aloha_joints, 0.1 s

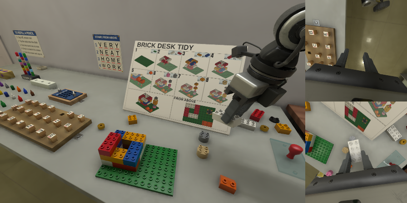R joints 104 56 -79 114 -80 94 33, 418 -203 127, 22 12 -97, 45 -89 -1, 30. L joints 128 81 -104 112 -75 110 -86, 340 379 122, 0 0 -100, -87 50 0, 44. Torso joints 217. Base. Head 0 30. Camera 130 0 336, 87 0 -50, 0 -100 0
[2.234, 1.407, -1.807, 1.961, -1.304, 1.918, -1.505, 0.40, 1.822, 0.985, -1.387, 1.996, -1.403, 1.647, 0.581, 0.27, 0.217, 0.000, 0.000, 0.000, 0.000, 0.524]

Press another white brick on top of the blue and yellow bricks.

[2.234, 1.408, -1.808, 1.961, -1.304, 1.917, -1.506, 0.40, 1.794, 0.864, -1.357, 2.008, -1.379, 1.590, 0.535, 0.00, 0.217, 0.000, 0.000, 0.000, -0.002, 0.523]
